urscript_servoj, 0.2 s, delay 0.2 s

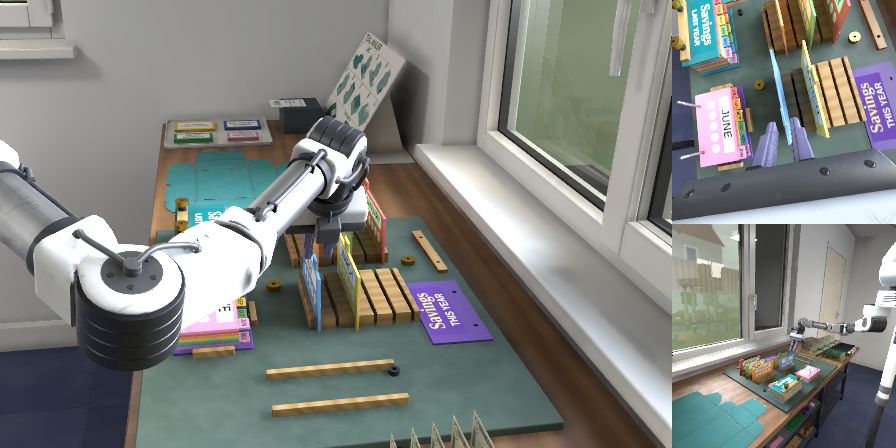R joints 54 71 -86 110 91 -75 -36, 704 130 146, -1 51 -86, 100 0 -1, 19. Torso joints 671. Base. Camera 540 -859 627, 17 90 -40, 98 -18 2
servoj([0.9339, 1.2402, -1.5027, 1.9219, 1.5950, -1.3157, -0.6256])
rq_move(212)
set_torso([0.671])
set_base([0.000, 0.000, 0.0000])

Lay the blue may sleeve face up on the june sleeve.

servoj([0.9391, 1.2070, -1.5402, 1.9154, 1.5444, -1.2914, -0.6415])
